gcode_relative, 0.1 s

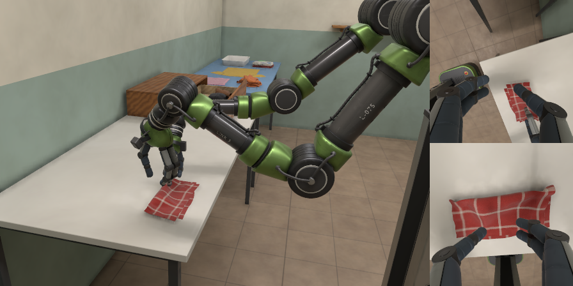R 683 -18 82, 0 0 -100, 0 -100 0, 49, tips 0 -34 145, 12 33 147, -12 33 147. L 638 221 212, 1 0 -100, 92 -39 1, 41, tips 0 30 146, 12 -29 147, -12 -28 147. Base. Camera 311 1011 642, 20 -91 -37, -97 -23 3

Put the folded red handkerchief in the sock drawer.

T1 G91 G1 X0.4 Y-0.5 Z-2.2 A0.0 B0.0 C0.0 S49.4
T2 G91 G1 X0.0 Y0.5 Z-2.9 A0.0 B0.0 C0.0 S40.9
